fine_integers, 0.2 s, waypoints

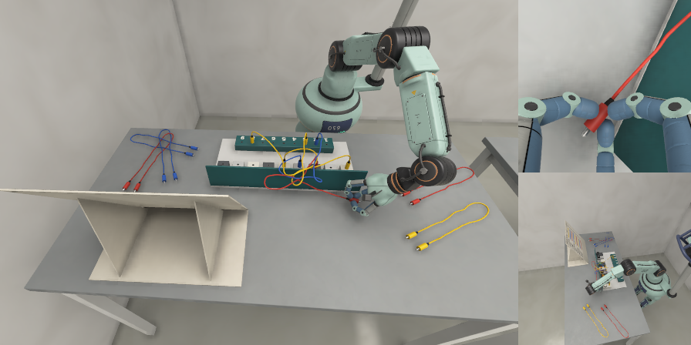R 533 -131 37, -32 -47 -82, -95 14 29, 12, tips 0 -15 132, 11 6 131, -12 8 131. Base. Camera 964 -464 688, -67 6 -74, 11 99 -2
53323,-13141,3710,17346,-18583,1772,1210,0,-1535,13201,1128,581,13121,-1164,798,13133,0,0,0

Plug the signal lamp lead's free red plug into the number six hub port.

57740,-8178,3560,17341,-18573,1768,0,0,-1126,12984,889,369,12929,-855,249,12851,14,42,0
